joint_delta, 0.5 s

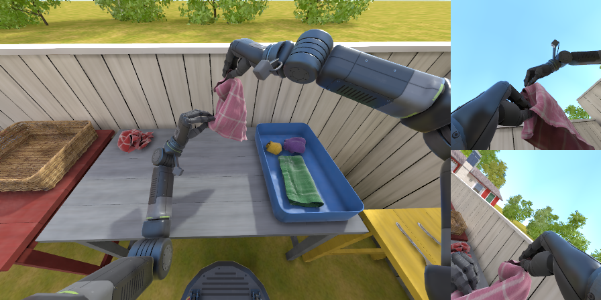R joints 106 39 -84 100 63 -30 40, 574 -8 1222, 48 46 -74, 54 51 67, 0, tips 14 43 124, 21 50 125, 4 50 126, -12 47 122, -27 49 110. L joints 26 -3 4 87 122 -57 -89, 541 52 1085, 48 -87 8, 2 -8 -100, 0, tips 15 -43 124, 22 -50 126, 6 -49 127, -12 -47 122, -27 -49 110. Torso joints 290. Base. Head 0 43. Camera 96 -1 1382, 70 0 -71, 0 -100 0

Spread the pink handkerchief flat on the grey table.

R474509513524427480555500t506534481i498479489m501489494r500500500l500500500 L477616435646348675691500t505465481i497521490m499512493r500500500l500500500 T501 B500500500
